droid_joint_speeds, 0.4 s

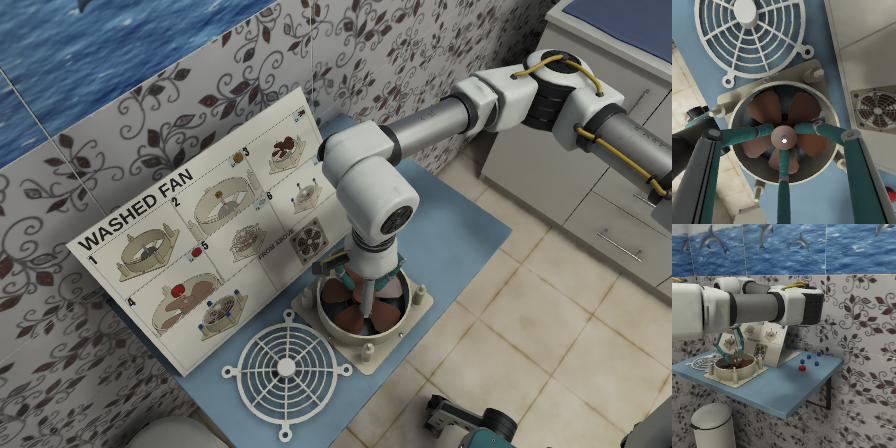R joints 86 32 -81 101 -96 97 -53, 482 -42 49, 0 -1 -100, 52 -86 1, 35, tips 0 -24 199, 21 12 199, -21 12 199. Torso joints 313. Base. Camera 347 270 829, 28 -44 -85, -83 -56 2

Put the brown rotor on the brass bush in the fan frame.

[0.00, 0.00, 0.00, -0.01, 0.01, 0.00, -0.01, 0.76, 0.000, -0.024, 0.003, 0.025, 0.014, 0.006, -0.024, 0.014, 0.006, 0.000, 0.000, 0.000, 0.000]
